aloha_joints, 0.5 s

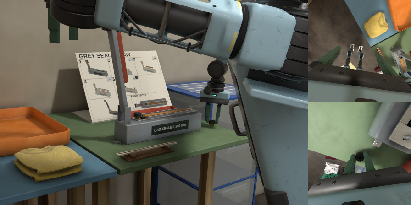R joints 49 117 -92 111 101 -28 -94, 125 -623 32, 2 0 -100, 99 -16 2, 25. L joints 119 9 -71 76 -85 112 -110, 496 20 379, 0 0 -100, 0 -100 0, 110. Torso joints 464. Base. Camera 177 868 441, 12 -97 -23, -99 -13 4
[2.079, 0.157, -1.240, 1.329, -1.482, 1.957, -1.924, 1.00, 0.861, 2.037, -1.612, 1.934, 1.757, -0.482, -1.640, 0.23, 0.464, 0.000, 0.000, 0.000]

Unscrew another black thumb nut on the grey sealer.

[2.079, 0.157, -1.240, 1.328, -1.482, 1.957, -1.924, 1.00, 0.855, 2.019, -1.625, 1.925, 1.742, -0.453, -1.617, 0.36, 0.464, 0.000, 0.000, 0.000]
